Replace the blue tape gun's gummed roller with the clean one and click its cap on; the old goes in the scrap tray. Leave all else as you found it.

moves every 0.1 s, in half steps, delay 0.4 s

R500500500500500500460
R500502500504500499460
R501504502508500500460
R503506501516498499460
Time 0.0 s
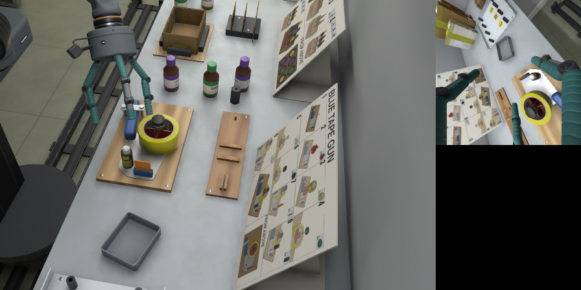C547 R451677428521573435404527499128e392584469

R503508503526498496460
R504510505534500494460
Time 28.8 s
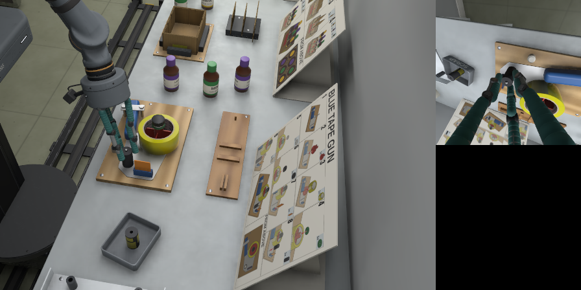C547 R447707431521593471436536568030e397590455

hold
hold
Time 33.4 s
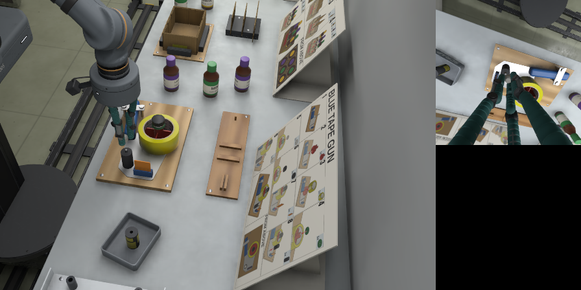C547 R448695431499600500420499560017e400592447

hold
hold
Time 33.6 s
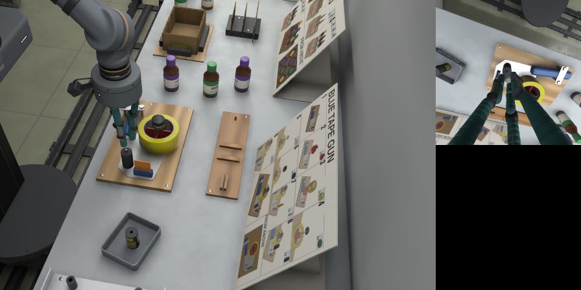C547 R449695431500600500420500560017e400592447

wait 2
R500502500
R499506498
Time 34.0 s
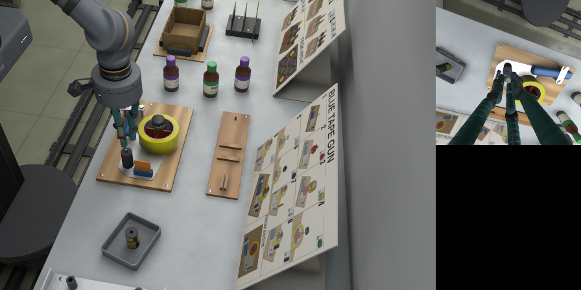C547 R449695431500600500420500560017e400592447

R499508498
R497510499
R497510499
R497510499
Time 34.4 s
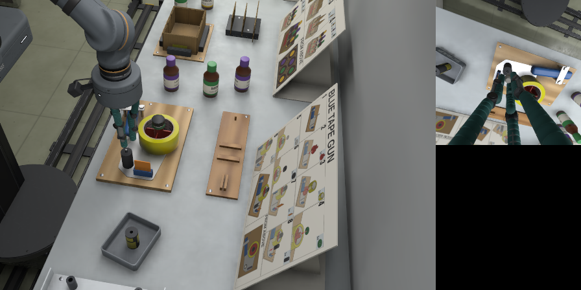C547 R449695431500600500420500560017e400592447

R497510499
R499510498
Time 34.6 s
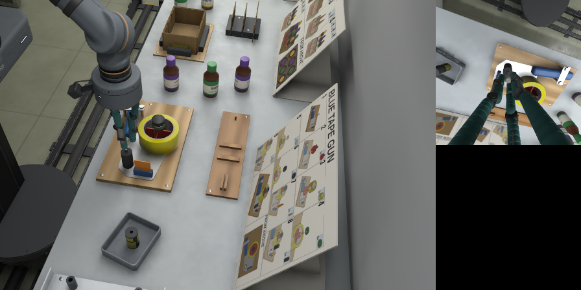C547 R448696431500600500420500560017e400592447

R499510498
R499512498
